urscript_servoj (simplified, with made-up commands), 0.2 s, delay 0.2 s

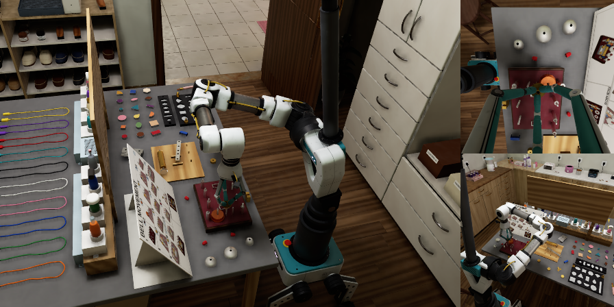R joints 117 19 -83 104 -76 98 -64, 452 51 110, 1 0 -100, 87 -50 0, 7, tips 0 -8 198, 10 6 199, -8 5 198. Torso joints 173. Base. Camera 758 982 1228, -23 -71 -67, -96 26 6
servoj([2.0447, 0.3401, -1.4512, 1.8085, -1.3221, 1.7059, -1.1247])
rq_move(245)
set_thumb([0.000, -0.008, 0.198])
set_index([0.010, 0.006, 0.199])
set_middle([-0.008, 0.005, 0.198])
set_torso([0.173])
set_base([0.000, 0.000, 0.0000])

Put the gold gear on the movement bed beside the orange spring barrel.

servoj([2.0327, 0.3685, -1.4410, 1.8612, -1.3496, 1.6691, -1.1117])
rq_move(255)
set_thumb([0.000, 0.002, 0.195])
set_index([-0.006, -0.004, 0.192])
set_middle([0.008, -0.001, 0.192])
